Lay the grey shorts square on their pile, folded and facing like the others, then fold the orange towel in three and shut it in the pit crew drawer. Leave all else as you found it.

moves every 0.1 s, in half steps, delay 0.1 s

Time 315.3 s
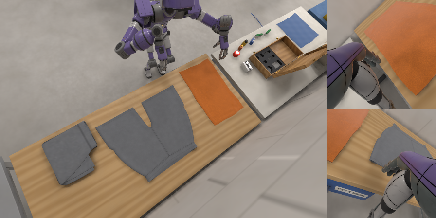C571 R524737420500600500535500406096t515488623i521606624m504606625r487607622e454732435 L635738454500600500465500594096t515512623i521394624m504394625r487393622e650742524

hold
E490496
E466486
E432472
E401460
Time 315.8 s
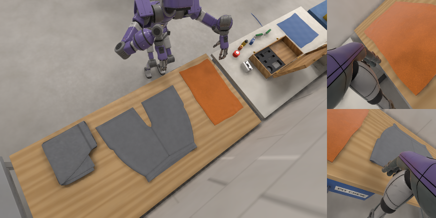C571 R524737420500600500535500406096t515488623i521606624m504606625r487607622e454732435 L635738454500600500465500594096t515512623i521394624m504394625r487393622e650742524

E382452
E383452
E400459
E433472
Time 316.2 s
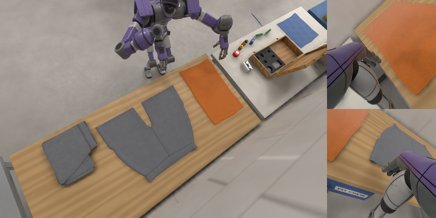C571 R524737420500600500535500406096t515488623i521606624m504606625r487607622e454732435 L634738454500600500465500594096t515512623i521394624m504394625r487393622e650742524

hold
hold
hold
hold
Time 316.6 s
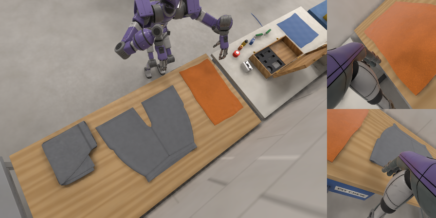C571 R524737420500600500535500406096t515488623i521606624m504606625r487607622e454732435 L634738454500600500465500594096t515512623i521394624m504394625r487393622e650742524

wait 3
R500496500 L500496500
R500488500e494482502 L500488500e499488503
R500478500e490468507 L500478500e498476505
R499468503e489458509 L499468503e499466507
